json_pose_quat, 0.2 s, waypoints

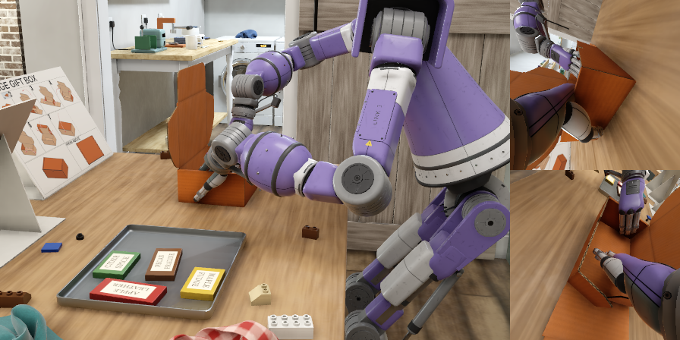R 425 -115 798, -5 -27 -96, 22 94 -27, 30, tips 56 104 74, 27 143 97, 4 155 100, -18 145 97. L 488 125 803, 60 -8 -79, 3 100 -8, 8, tips 15 -33 124, 21 -56 125, 4 -56 126, -13 -57 122. Base. Camera 164 1384 1248, 15 -95 -29, -99 -16 1
{"right": {"position": [0.425, -0.115, 0.798], "rotation": [0.011, -0.116, -0.984, 0.138], "gripper": 0.030, "thumb": [0.056, 0.104, 0.074], "index": [0.027, 0.143, 0.097], "middle": [0.004, 0.155, 0.100], "ring": [-0.018, 0.145, 0.097]}, "left": {"position": [0.488, 0.125, 0.803], "rotation": [0.319, 0.002, 0.947, -0.041], "gripper": 0.008, "thumb": [0.015, -0.033, 0.124], "index": [0.021, -0.056, 0.125], "middle": [0.004, -0.056, 0.126], "ring": [-0.013, -0.057, 0.122]}, "base": [0.000, 0.000, 0.000]}

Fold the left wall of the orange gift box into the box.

{"right": {"position": [0.422, -0.124, 0.789], "rotation": [0.026, -0.120, -0.977, 0.173], "gripper": 0.016, "thumb": [0.055, 0.104, 0.074], "middle": [0.002, 0.125, 0.124]}, "left": {"position": [0.489, 0.128, 0.799], "rotation": [0.324, 0.007, 0.945, -0.050], "thumb": [0.015, -0.032, 0.124], "index": [0.021, -0.051, 0.125], "middle": [0.003, -0.057, 0.125], "ring": [-0.013, -0.059, 0.121]}}
